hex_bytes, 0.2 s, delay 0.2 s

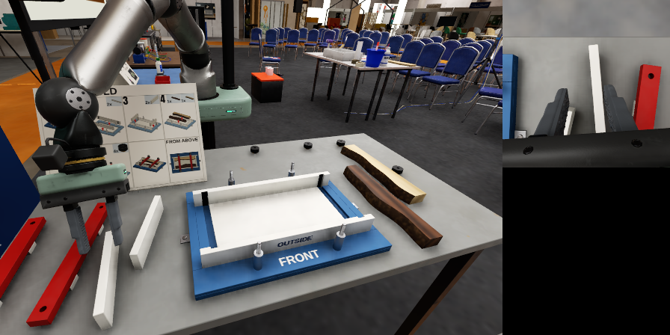R -240 319 267, 17 89 -42, -93 0 -37, 39. Base. Camera 437, 1 53 85, 100 -3 0

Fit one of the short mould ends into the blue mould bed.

800800800800800800A5E800800801
